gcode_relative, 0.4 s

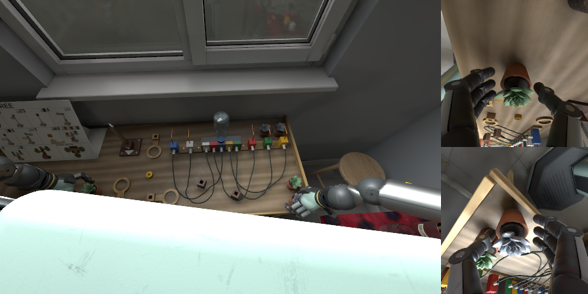R 308 -295 806, 12 21 -97, -85 52 0, 66, tips 0 -42 145, 23 40 147, 0 41 147, -23 40 147. L 242 600 810, 8 -26 -96, 94 35 -2, 67, tips 0 43 145, 23 -41 146, 0 -41 147, -23 -40 146. Base. Camera 118 9 1556, 48 6 -87, 12 -99 0

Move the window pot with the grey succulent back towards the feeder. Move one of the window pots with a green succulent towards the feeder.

T1 G91 G1 X-0.4 Y-0.2 Z-5.1 A0.0 B0.0 C0.0 S56.5
T1 M100 (thumb) 0.0 7.6 -1.0
T1 M100 (index) 0.0 -4.5 -1.0
T1 M100 (middle) 0.0 -2.8 -1.0
T1 M100 (ring) 0.0 -4.5 -1.0
T2 G91 G1 X0.4 Y0.3 Z-7.5 A0.3 B-0.3 C0.0 S58.1
T2 M100 (thumb) 0.0 -5.4 0.0
T2 M100 (index) 0.0 3.8 0.0
T2 M100 (middle) 0.0 2.8 0.0
T2 M100 (ring) 0.0 4.5 0.0
